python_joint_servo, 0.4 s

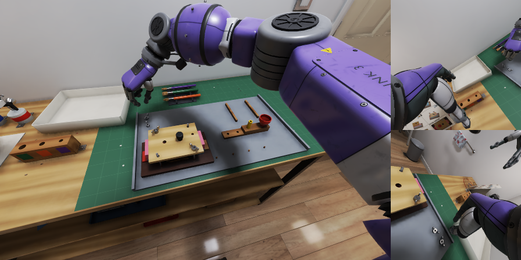R joints 126 11 -101 54 137 -64 -85, 603 64 132, 20 13 -97, -39 92 4, 4, tips 15 33 124, 16 61 125, 6 43 75, -10 40 66. L joints 142 75 -74 106 87 -93 30, 477 353 327, 0 0 -100, -100 0 0, 96, tips 15 12 123, 21 -106 124, 4 -106 125, -13 -107 122. Torso joints 386. Base. Head -14 48. Camera 177 -19 423, 65 -16 -74, -24 -97 0
right.servo_j([2.198, 0.185, -1.763, 0.935, 2.396, -1.117, -1.491])
right.gripper.move(0.004)
right.move_thumb(0.015, 0.033, 0.124)
right.move_index(0.016, 0.061, 0.125)
right.move_middle(0.006, 0.043, 0.075)
right.move_ring(-0.010, 0.040, 0.066)
left.servo_j([2.476, 1.315, -1.293, 1.853, 1.516, -1.616, 0.528])
left.gripper.move(0.096)
left.move_thumb(0.015, 0.012, 0.123)
left.move_index(0.021, -0.106, 0.124)
left.move_middle(0.004, -0.106, 0.125)
left.move_ring(-0.013, -0.107, 0.122)
torso.move(0.386)
base.move(0.000, 0.000, 0.000)
head.move(-0.244, 0.837)

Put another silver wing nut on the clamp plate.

right.servo_j([2.069, 0.161, -1.774, 0.905, 2.331, -0.946, -1.480])
left.servo_j([2.476, 1.317, -1.293, 1.854, 1.517, -1.615, 0.529])
